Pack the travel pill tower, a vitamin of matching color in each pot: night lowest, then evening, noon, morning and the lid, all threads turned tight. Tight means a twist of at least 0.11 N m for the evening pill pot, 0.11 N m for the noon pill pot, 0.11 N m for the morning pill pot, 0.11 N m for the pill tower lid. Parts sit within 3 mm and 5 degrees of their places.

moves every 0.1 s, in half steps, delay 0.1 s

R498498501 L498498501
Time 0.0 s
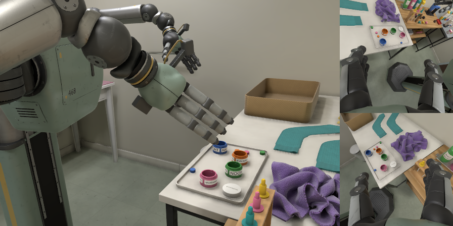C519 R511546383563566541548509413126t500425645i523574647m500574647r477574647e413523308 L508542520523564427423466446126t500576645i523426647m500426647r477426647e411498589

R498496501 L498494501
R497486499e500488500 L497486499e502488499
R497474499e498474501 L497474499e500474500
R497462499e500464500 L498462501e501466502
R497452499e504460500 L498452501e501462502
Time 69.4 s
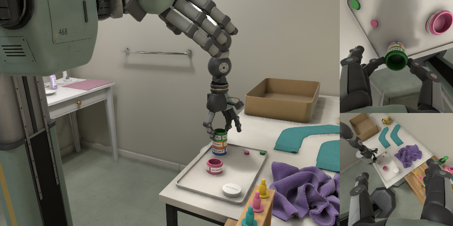C519 R512507382562566541548509413126t500425645i523574647m500574647r477574647e412483308 L538598477500600500417500444047t500533644i523422645m500468646r477422645e516481533

L497498503t500500499
L499496503t500502500m500499500
L499492503t500507500i500492496m500494500r500492496
L498480501t500509501i500486492m500493501r500484491
L500468500499500498500t500507501i500483489m500495501r500483490
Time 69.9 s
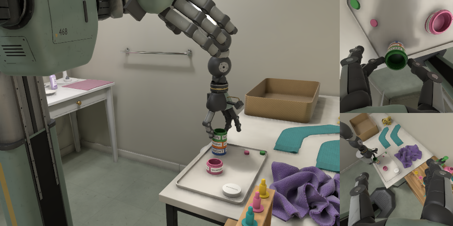C519 R511506382563566541548509413126t500425645i523574647m500574647r477574647e412483308 L538597477500600500417500444054t500536644i523419644m500465645r477419643e516480534

L509460496497494497500t500503501i500484489r500484490
L521460492495486493500i500489492r500489492
L540476483493476488500i500491494r500493494
L563498474489470483500r500496496
L583524465483468478500
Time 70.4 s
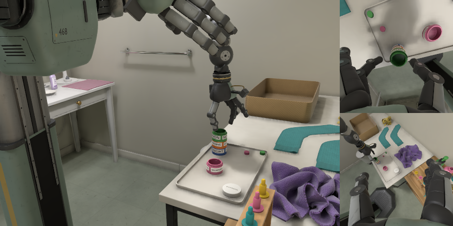C519 R511506382563566541548509413126t500425645i523574647m500574647r477574647e412483308 L545589474507600497426503433062t500541645i523400631m500461646r477400631e515478535

L598544459480466475500i500499499
L591564464478466476500
L575570467480468480500
L550556479484476487500
L528536489488482492500
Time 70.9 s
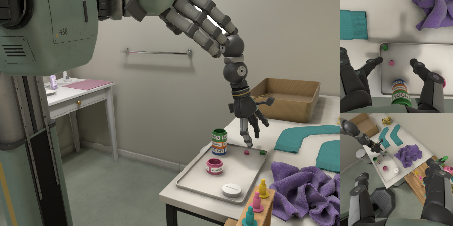C519 R511507382562566541548509413126t500425645i523574647m500574647r477574647e412483308 L569603464528595486449502414062t500541645i523398629m500461646r477398629e517493528

L511518496493490494500
hold
hold
hold
hold
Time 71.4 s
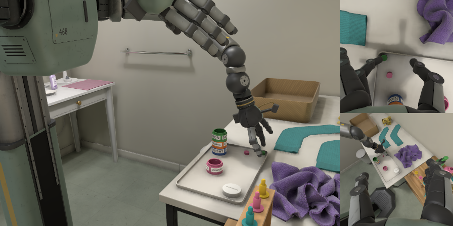C519 R511506382563566541548509413126t500425645i523574647m500574647r477574647e412483308 L571607463532593484455500411062t500541645i523398629m500461646r477398629e517495528

hold
hold
L496506501500504500500
L494516500500506500500
L494520500
L496518501500502500500
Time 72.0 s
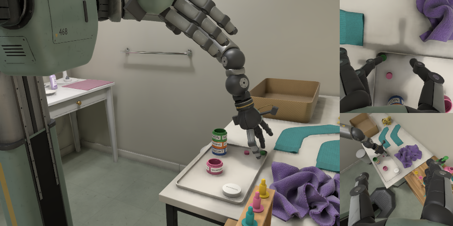C519 R511506382563566541548509413126t500425645i523574647m500574647r477574647e412483308 L571610462532593483452500412062t500541645i523398629m500461646r477398629e517497528

L499514503
L499508503
L494508500
L490506497
L486506492m500500501
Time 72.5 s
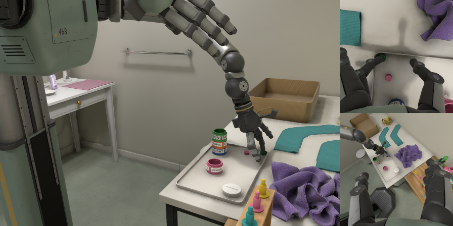C519 R511506382563566541548509413126t500425645i523574647m500574647r477574647e412483308 L570611462532593483452501412063t500541645i523398629m500460646r477398629e517498527

L484506487
L481506484
L481506484
L485506489m500502501
L489506493
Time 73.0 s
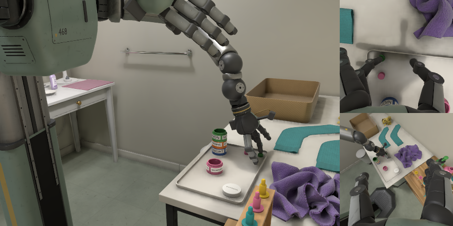C519 R511506382563566541548509413126t500425645i523574647m500574647r477574647e412483308 L567611458533593484452502412063t500541645i523398629m500460646r477398629e517498524

L493502498
L494496500m500502502
L497488503
L500482504
L504478511m500500499
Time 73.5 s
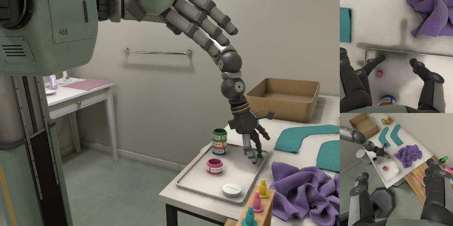C519 R511507382562566541548509413126t500425645i523574647m500574647r477574647e412483308 L566609458532593483452501412061t500541645i523398629m500462648r477398629e517497525

L508482521
L514488531
L518494536
L516498532
L511500524
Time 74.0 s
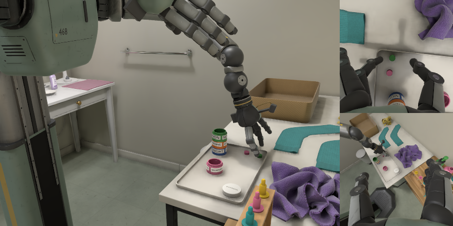C519 R511506382563566541548509413126t500425645i523574647m500574647r477574647e412483308 L570607465532593483452500412062t500541645i523398629m500461647r477398629e516495530

L505498513
hold
hold
hold
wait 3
L498504501t500497500m500504500
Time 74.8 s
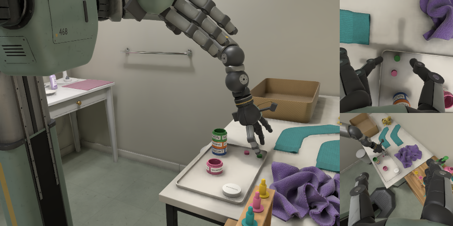C519 R511506382563566541548509413126t500425645i523574647m500574647r477574647e412483308 L571607466532593483452500412062t500541645i523398629m500461647r477398629e516495531

L498510501t500493500m500507500
L496516501t500490500m500510500
L496520500t500488500m500511500
L496520500t500495500m500504500
L498516501t500496499i500502502m500507498r500501501
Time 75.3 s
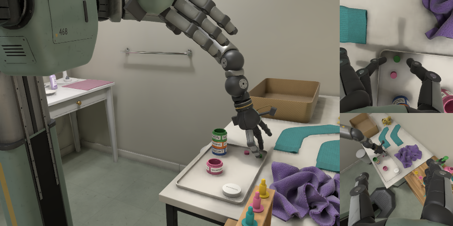C519 R511506382563566541548509413126t500425645i523574647m500574647r477574647e412483308 L571611466531593483452500412041t500530645i523398629m500472647r477398629e516498530

L501514502t500499500i500499500m500502500r500499500
L499510503t500495500m500504500
L497506503
Lt500499500m500501500
Lt500496499i500501501m500507499r500503502
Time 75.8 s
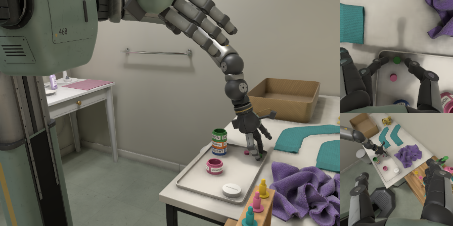C519 R511506382563566541548509413126t500425645i523574647m500574647r477574647e412483308 L571613466532593483452500412034t500527645i523398630m500475646r477397629e516499529

Lt500495499i500504504m500509498r500506505
Li500507505r500506505
L497504503500500500500t500494499i500507506m500506499r500506505
Lt500499501i500495496m500495502r500496497
L498502505m500497502
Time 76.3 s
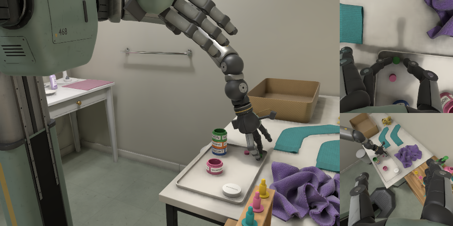C519 R511507382563566541548509413126t500425645i523574647m500574647r477574647e412483308 L571613465532593482451500413023t500524644i523404635m500484645r477403634e516499529

Lt500497501m500501502
L500502504t500496500
Lt500495500m500504500
Lt500495500m500505500
Lt500495500m500505500
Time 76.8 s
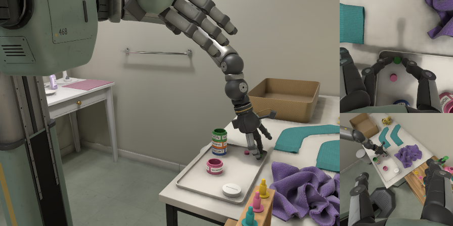C519 R511506382563566541548509413126t500425645i523574647m500574647r477574647e412483308 L571613466532593482452500413019t500521645i523399630m500485647r477398630e516499529

L497502503t500495500m500505500
Lt500495500m500505500
Lt500499500m500501500
Lt500496498i500500499m500506497r500501501
Lt500494497i500503503m500509496r500504504
Li500506505m500508496r500507506
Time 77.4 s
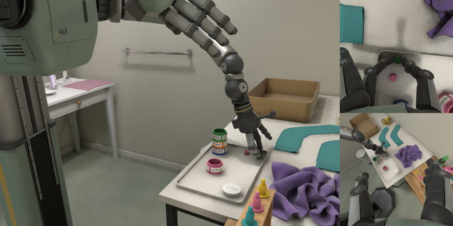C519 R511506382563566541548509413126t500425645i523574647m500574647r477574647e412483308 L571613466532593482452500413013t500518645i523400631m500489647r477398630e516499529

Li500506505m500508497r500508506
Li500505504r500506505
Li500504503r500505503
Li500503502r500505504
hold
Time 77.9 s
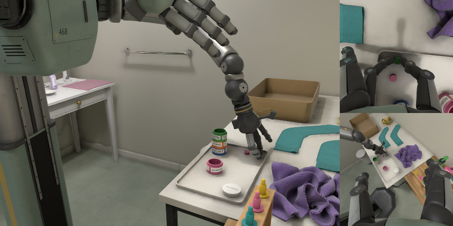C519 R511506382563566541548509413126t500425645i523574647m500574647r477574647e412483308 L571613466532593482452500413012t500518645i523407637m500489646r477408637e516499529

Li500502501r500504503
Li500503502r500500499
L497496503
L495488504i500504502e503488497
L488474507500498500500t500495499i500502501m500507498
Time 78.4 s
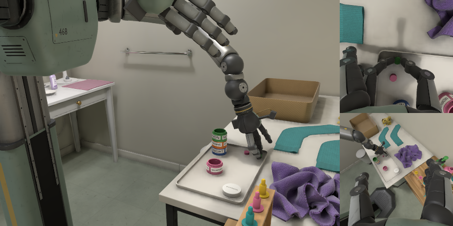C519 R511507382563566541548509413126t500425645i523574647m500574647r477574647e412483308 L571613466532593482452500412012t500518644i523411640m500489646r477413641e516498530

L476458509500496500500t500496499m500505498r500494496
L453436518500492500500r500493495
L434418523500490500500i500498499m500505498r500492495
L412414529500488500500i500498498
L401426533500488500500
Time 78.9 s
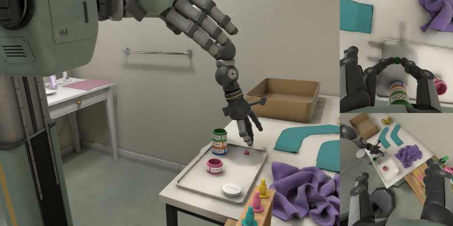C519 R511506382562566541548509413126t500425645i523574647m500574647r477574647e412483308 L559597470533593485458500409012t500518645i523412640m500489646r477408638e513487543

L408456533500488500500i500499499m500506498
L421484528501490502500t500495499m500507498r500501500
L445502519501492502500i500502501m500508497r500503502
L468508512500494500500i500503502m500507498r500504503e499500503
L483506506500496500500t500496499i500502501m500505498r500505503
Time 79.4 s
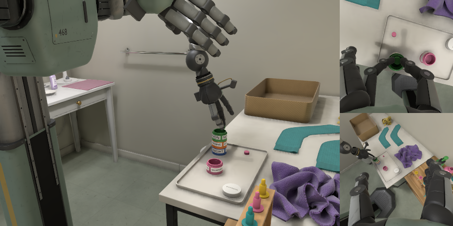C519 R511506382563566541548509413126t500425645i523574647m500574647r477574647e413483308 L539590477534593488466500406012t500518645i523412639m500489647r477408637e509485551

Li500499500r500502501
Li500498499r500500499
Li500497499r500499499
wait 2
Li500498498r500499500
Li500496497
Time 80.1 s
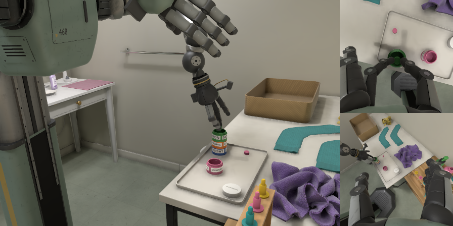C519 R511506382563566541548509413126t500425645i523574647m500574647r477574647e412483308 L538590477535593488467500405012t500518645i523409639m500488647r477410638e509484550

hold
Li500501500
L498500501i500501500
L499502498
L501506497i500501501
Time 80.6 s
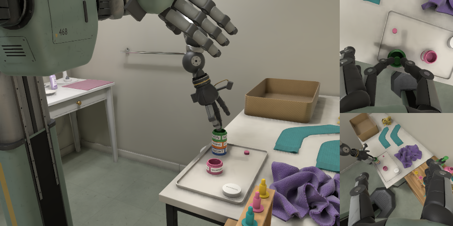C519 R511506382563566541548509413126t500425645i523574647m500574647r477574647e412483308 L538591477535593488467500405012t500518645i523408637m500488647r477409638e509485550

L501508497
L500508500
L498504501
hold
hold
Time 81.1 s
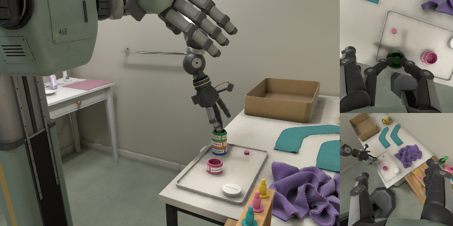C519 R511506382563566541548509413126t500425645i523574647m500574647r477574647e412483308 L538592476535593488467500405012t500517645i523409638m500488647r477409638e510485549

Lm500507498
Lt500501500m500498500
Lt500501500
Lt500500501
Lt500500501m500498500
Lt500500501
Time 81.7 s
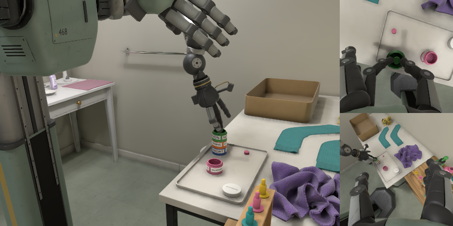C519 R511506382563566541548509413126t500425645i523574647m500574647r477574647e412483308 L538592476535593488467500405014t500517645i523409638m500486647r477409638e510485549

Lt500501500m500498500
Lt500501500
Lm500498500
hold
hold
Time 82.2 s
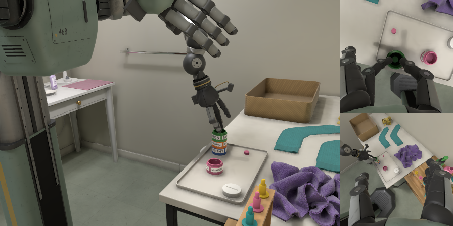C519 R511506382563566541548509413126t500425645i523574647m500574647r477574647e412483308 L538592476535593488467500405017t500517645i523409638m500483647r477409638e510485549

L497498503t500504500i500489491m500498499r500490492
L497494503t500509500m500495499
L498490501t500512500i500490492m500492500r500490492
L498490501t500508500i500495496m500493500
hold
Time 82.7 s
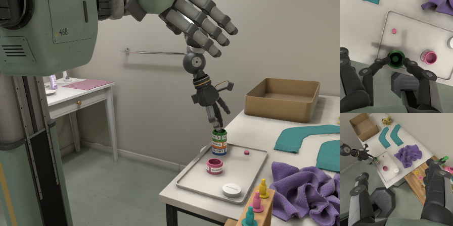C519 R511506382562566541548509413126t500425645i523574647m500574647r477574647e412483308 L538591476535593488467500405033t500526645i523398630m500476647r477399630e510485550

hold
Lr500499499
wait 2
L497486497493480505500t500503500m500496500
L497476493485456510500t500507500m500493500
L494478485478432515500t500510500m500490500
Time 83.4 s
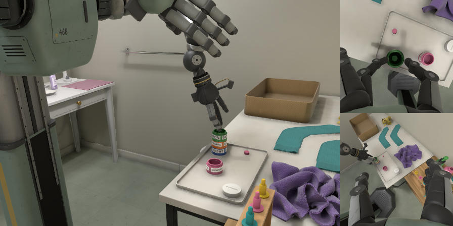C519 R511506382563566541548509413126t500425645i523574647m500574647r477574647e412483308 L538588476533594489483494402041t500530645i523397629m500472647r477397629e510484549

L491486476473412519500t500512500m500489500
L490494467472402521500t500513500m500488500e520510463
L488498462475402524500t500511500m500489500e521510454
L487498460477400524500e520512452
L487498460481400522500m500496500
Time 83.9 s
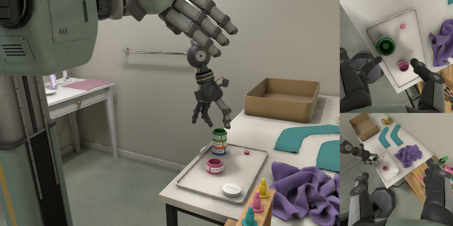C519 R511507382562566541548509413126t500425645i523574647m500574647r477574647e412483308 L535587467523597492568478430071t500544645i523397629m500456647r477397629e514487540

L487500460482400522500
L488504462484400519500
L488516462488398519500
L488526462490398519500e512514442
L487538460492396518500e510518436
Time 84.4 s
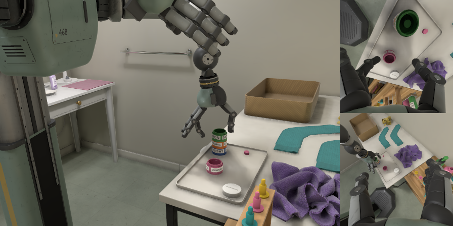C519 R511506382563566541548509413126t500425645i523574647m500574647r477574647e412483308 L532590456511599497598490518074t500546645i523397629m500455647r477397629e518493526

L490548461495396515500e505536445
L488552468497396514500e500552449
L490544474498400511500e496548461
L494530483499418509500e496530474
L495518491500442504500e500506478
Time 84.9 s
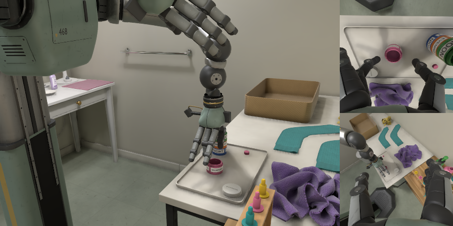C519 R511507382563566541548509413126t500425645i523574647m500574647r477574647e412483308 L530602447501600500546499589074t500546645i523397629m500455647r477397629e518503514

L497508497499468503500e501496487
hold
hold
hold
hold
hold
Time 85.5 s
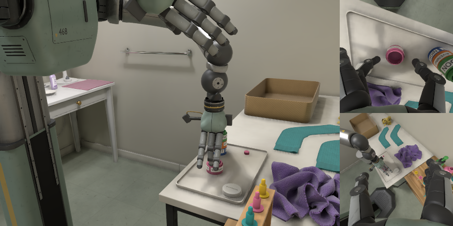C519 R511507382563566541548509413126t500425645i523574647m500574647r477574647e412483308 L529603446500600500533500595074t500546645i523397629m500455647r477397629e518502513

hold
L500510500t500497500m500503500
L501522497t500495500m500505500
L499528498
L500526500t500495500m500505500
L500520500t500495500m500505500
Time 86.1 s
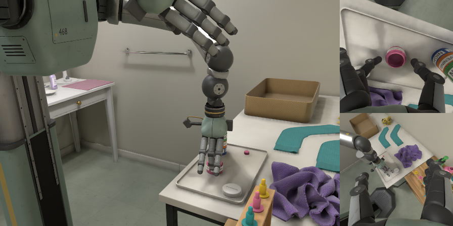C519 R511507382563566541548509413126t500425645i523574647m500574647r477574647e412483308 L530609446500600500533500594065t500542645i523397629m500460647r477397629e517505511

L499512503m500505500
L497506503t500495500m500505500
Lt500495500m500505500
Lt500495500m500505500
Lt500495500m500505500
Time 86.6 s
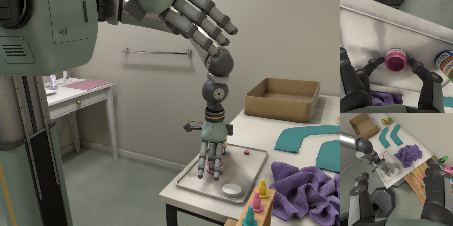C519 R511506382563566541548509413126t500425645i523574647m500574647r477574647e412483308 L530611446500600500533500594052t500536645i523397629m500466647r477397629e517507511

Lt500495500m500505500
Lt500499500m500501500
Lt500490498i500503502m500515496r500503502
L499496503500496500500t500481495i500506505m500529490r500506505
L501482508500476500500t500473491i500506505m500539484r500506505
L504464518500454500500i500506505m500537485r500506505
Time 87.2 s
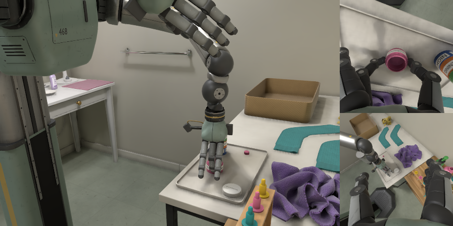C519 R511507382563566541548509413126t500425645i523574647m500574647r477574647e412483308 L530609446500600500525500597045t500533645i523402633m500470646r477402633e517506512

L508438533498428501500t500473491i500506505m500538484r500506505e506462538
L515416550498406501500i500507505r500507505e509428548
L518408564500396500500i500507504r500507504e505414554
L519420574499394503500i500507504r500507504e498418558
L523448577499394503500i500507504r500507504e491450561
